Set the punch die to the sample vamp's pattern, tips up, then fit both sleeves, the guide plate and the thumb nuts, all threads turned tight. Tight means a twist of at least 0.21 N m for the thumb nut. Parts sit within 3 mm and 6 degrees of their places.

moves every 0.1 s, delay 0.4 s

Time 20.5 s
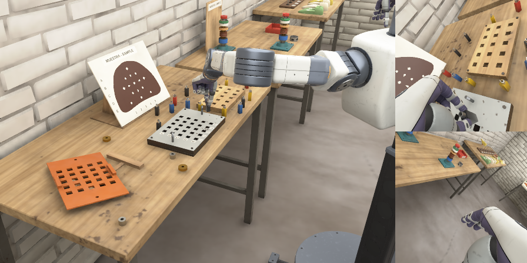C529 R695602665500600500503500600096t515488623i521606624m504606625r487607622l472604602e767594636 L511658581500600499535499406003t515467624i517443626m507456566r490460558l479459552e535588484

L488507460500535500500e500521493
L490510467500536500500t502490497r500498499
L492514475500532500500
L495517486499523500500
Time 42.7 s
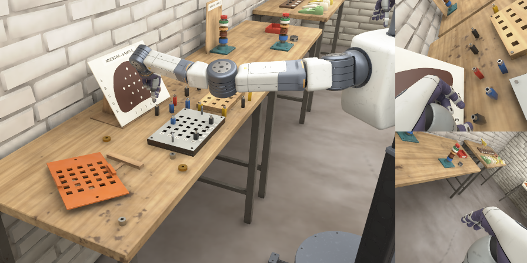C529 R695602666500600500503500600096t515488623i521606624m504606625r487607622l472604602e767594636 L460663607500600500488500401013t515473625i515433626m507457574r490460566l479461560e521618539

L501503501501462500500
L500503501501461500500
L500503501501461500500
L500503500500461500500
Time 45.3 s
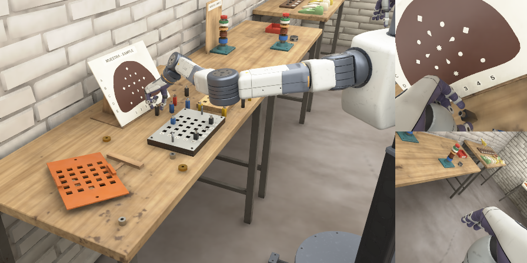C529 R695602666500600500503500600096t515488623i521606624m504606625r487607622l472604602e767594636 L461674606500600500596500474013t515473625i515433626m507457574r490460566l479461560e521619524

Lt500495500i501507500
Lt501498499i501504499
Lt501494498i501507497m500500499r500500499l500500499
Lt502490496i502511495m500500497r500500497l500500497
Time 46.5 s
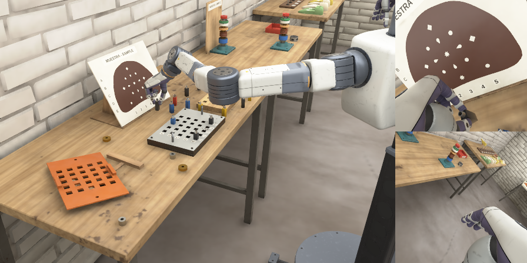C529 R695603666500600500503500600096t515488623i521606624m504606625r487607622l472604602e767594636 L462666605500600500596500473002t515467624i516442625m507457570r490460562l479461555e521617523

L542497444500507499500
L541502445500506499500e530481437
L539505449500506499500m500499498r499499498l500499499
L535509455500505499500
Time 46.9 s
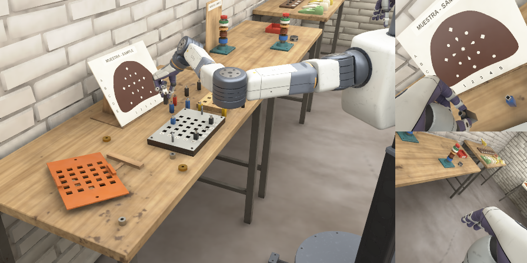C529 R695602666500600500503500600096t515488623i521606624m504606625r487607622l472604602e767594636 L473655590500600500594500466002t515466624i516442626m507456567r491460559l479460553e523611506

L528514463500504499500
L521520472500503499500
L513522482r500499499l500499500
L506522491
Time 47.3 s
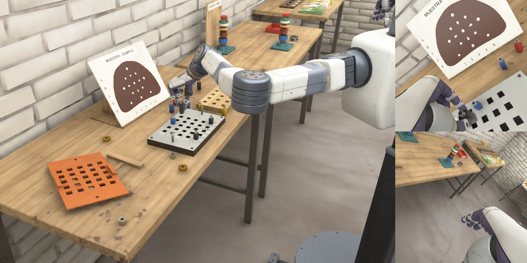C529 R695602665500600500503500600096t515488623i521606624m504606625r487607622l472604602e767594636 L489655570499600500591501459002t515466624i516442626m507456564r490458557l479460551e534604482

L502517497
hold
hold
hold
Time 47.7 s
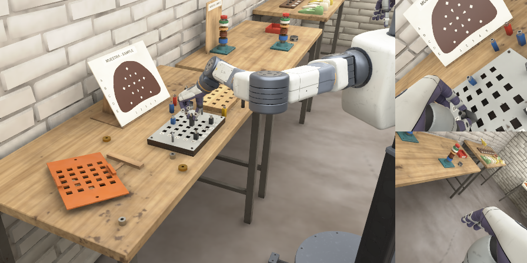C529 R695602665500600500503500600096t515488623i521606624m504606625r487607622l472604602e767594636 L496662560500600500590500455002t515466624i516442626m507455563r490458556l478459551e544599471

L500502500499498501500
L500504500499495502500
L500505501
L500504501500498501500
L500505500
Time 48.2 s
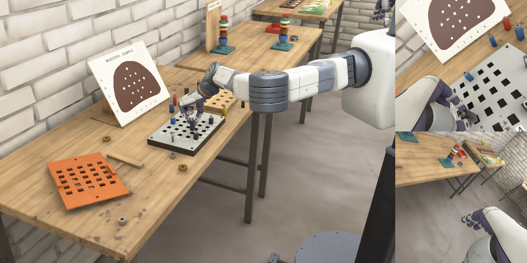C529 R695602666500600500503500600096t515488623i521606624m504606625r487607622l472604602e767594636 L497666559500600500590500455002t515466624i516442626m507455563r490457556l478458551e544599471

L501506500
L500507500
L500508500
L500509500
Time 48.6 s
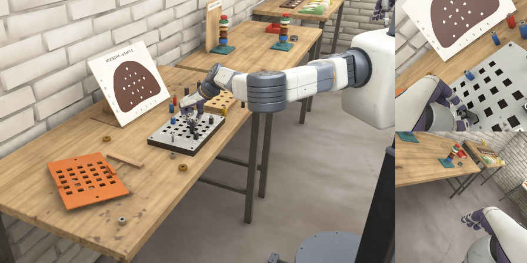C529 R695602666500600500503500600096t515488623i521606624m504606625r487607622l472604602e767594636 L496667560498600499591501460002t515466624i516442626m507455563r490457556l478458551e543599472

L500508500
L500505500
hold
hold
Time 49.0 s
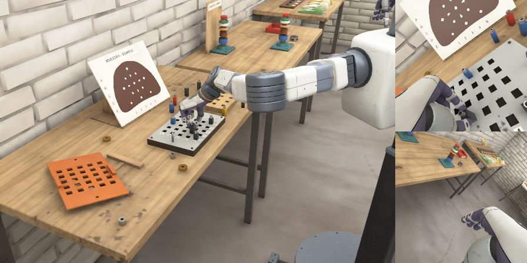C529 R695602666500600500503500600096t515488623i521606624m504606625r487607622l472604602e767594636 L497670560498600499591501460002t515466624i516442626m507455563r490457556l478458551e542599472

hold
Lt501495499i500505499
L500499500t500501500i500501500
Lt500502500i500498500
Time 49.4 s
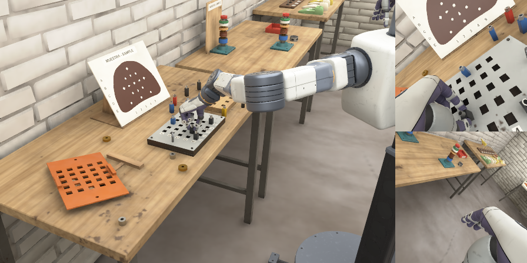C529 R695602666500600500503500600096t515488623i521606624m504606625r487607622l472604602e767594636 L497672560498600499591501460002t515466624i516442626m507455563r490457556l478458551e542599473

Lt500504500i500496500
Lt500507500i499491499m500500502r500501502l500501501
Lt500506500m500501505r500502506l501503503
Lt500502500i499495500m500501504r500501504l501502505
Li499499500m500501507r500501503l500501503
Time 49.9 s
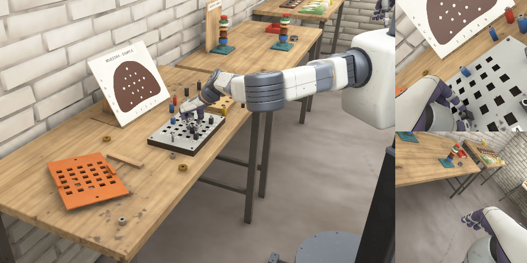C529 R695602666500600500503500600096t515488623i521606624m504606625r487607622l472604602e767594636 L497672560498600499591501460005t515468625i516441626m507455563r490457556l478458551e542599473

L500493500r500501505l500500502
L501482501m499500505r500501505l500500502
L507473509500502500500
L518472524500505500500m500500502
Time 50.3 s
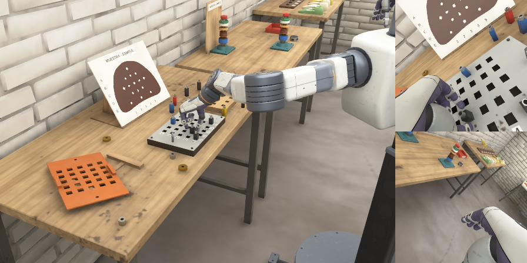C529 R695602666500600500503500600096t515488623i521606624m504606625r487607622l472604602e767594636 L497672560498600499591501460014t515474625i515433625m507456567r490459560l479461554e542599473

L529478539500507500500r500500501l500500502e484511517
L537487550500509499500e476515528
L540495554500511499500e473515535
L540499554500512499500l501500501e472515542
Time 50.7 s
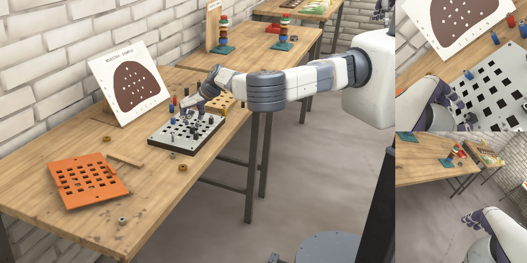C529 R695602665500600500503500600096t515488623i521606624m504606625r487607622l472604602e767594636 L497667560498600499591501459013t515473625i515433626m506457573r490460565l478461557e542599472

L538502549500511499500l501500501
L534502545500509499500
L529505539500507499500
L524508532500505499500
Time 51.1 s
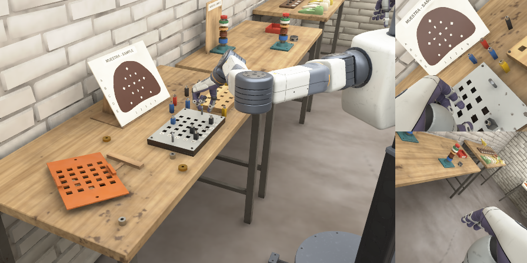C529 R695602666500600500503500600096t515488623i521606624m504606625r487607622l472604602e767594636 L510660578499600500586501449013t515473625i515433626m507457574r490460566l478461558e534604482

L518512524500504500500
L511515515
L505513507
L502507502
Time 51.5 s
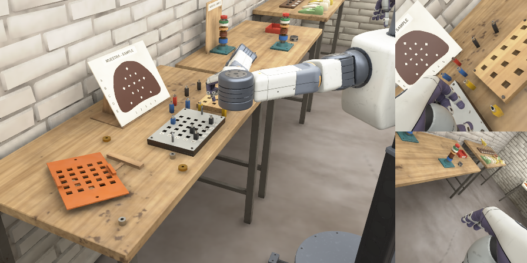C529 R695602666500600500503500600096t515488623i521606624m504606625r487607622l472604602e767594636 L523661595500600500579500438013t515473625i515433626m507457574r490460566l479461559e526609498

hold
hold
L500500500
L500501500
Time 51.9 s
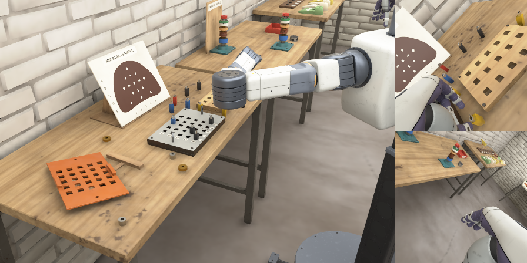C529 R695602666500600500503500600096t515488623i521606624m504606625r487607622l472604602e767594636 L528666602500600499576500436013t515473625i515433626m507457574r490460566l479461559e523613506

L500507499500501499500
L499514499
L499517499
L500516499501500500500
L500511500
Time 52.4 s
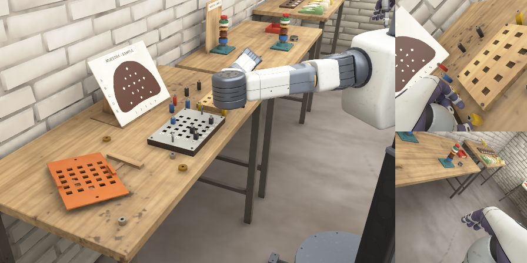C529 R695602666500600500503500600096t515488623i521606624m504606625r487607622l472604602e767594636 L529667602500600500576500436013t515473625i515433626m507457574r490460566l479461559e523613506

L500507500
L500503500
hold
hold
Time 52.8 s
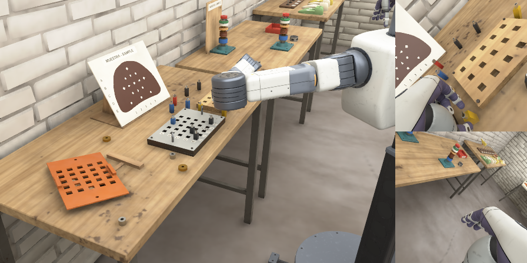C529 R695602666500600500503500600096t515488623i521606624m504606625r487607622l472604602e767594636 L529673602500600500576500435013t515473625i515433626m507457574r490460566l479461559e523614506

Lt500494500i501506500
hold
Li500506500
Lt500495500i500506500
Lt500495500i500506500
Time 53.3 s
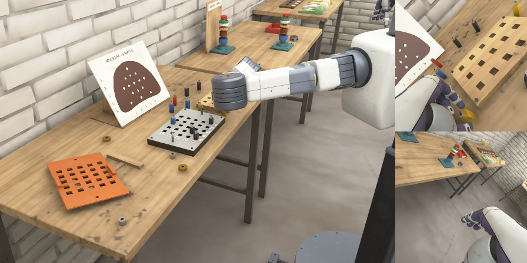C529 R695602666500600500503500600096t515488623i521606624m504606625r487607622l472604602e767594636 L529674602500600501576500435012t515473625i515433626m507457574r490460566l479461559e523614506

Lt500499500
Lt501495498i501505498
Lt501491496i502509496m500500497r500500497l500500498
L500498500t501489496
